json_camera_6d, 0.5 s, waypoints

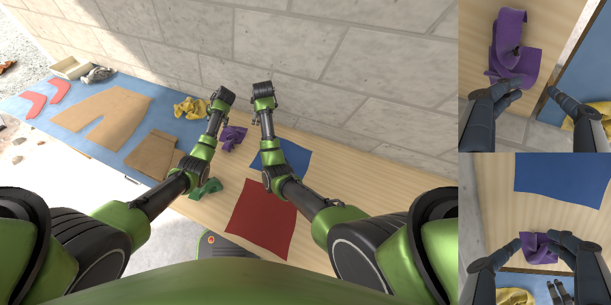R 149 -182 833, 0 53 85, -24 82 -51, 39, tips 0 -28 145, 12 28 147, -12 28 147. L -56 -163 880, 14 38 91, -97 -13 21, 39, tips 0 29 146, 12 -27 147, -12 -27 147. Base. Head 0 58. Camera 771, 0 -53 -85
{"right": {"position": [0.149, -0.182, 0.833], "rotation": [0.971, 0.202, -0.126, -0.238, 0.824, -0.514], "gripper": 0.039, "thumb": [0.000, -0.028, 0.145], "index": [0.012, 0.028, 0.147], "middle": [-0.012, 0.028, 0.147]}, "left": {"position": [-0.056, -0.163, 0.880], "rotation": [-0.203, 0.914, -0.352, -0.969, -0.134, 0.209], "gripper": 0.039, "thumb": [0.000, 0.029, 0.146], "index": [0.012, -0.027, 0.147], "middle": [-0.012, -0.027, 0.147]}, "base": [0.000, 0.000, 0.000], "head": [0.000, 1.011]}

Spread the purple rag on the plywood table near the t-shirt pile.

{"right": {"position": [0.149, -0.182, 0.833], "rotation": [0.971, 0.202, -0.127, -0.238, 0.824, -0.514], "gripper": 0.039, "thumb": [0.000, -0.028, 0.145], "index": [0.012, 0.027, 0.146], "middle": [-0.012, 0.027, 0.147]}, "left": {"position": [-0.060, -0.142, 0.884], "rotation": [-0.422, 0.771, -0.477, -0.904, -0.322, 0.280], "gripper": 0.039, "thumb": [0.000, 0.029, 0.146], "index": [0.012, -0.027, 0.147], "middle": [-0.012, -0.027, 0.147]}, "base": [0.000, 0.000, 0.000], "head": [0.000, 1.012]}
